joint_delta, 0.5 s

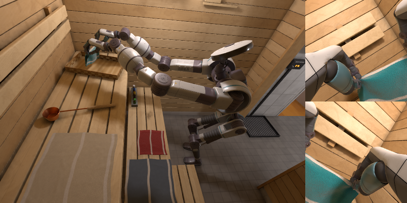R joints 106 13 -16 57 17 -49 8, 1150 -241 629, 65 4 -76, 76 0 65, 0, tips 20 48 152, 31 59 154, 6 63 154. L joints 129 7 -81 47 29 -45 61, 1146 -51 631, 64 -4 -77, -77 0 -64, 0, tips 23 -46 153, 30 -65 155, 6 -62 154. Torso joints 347. Base. Camera 593 1005 1230, 1 -72 -69, -99 -11 11

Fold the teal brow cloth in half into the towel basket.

R487501498498488514503500t503516495i498490496m500495498 L489484497485479498512500t500483494i499512495m500504498 B500500500
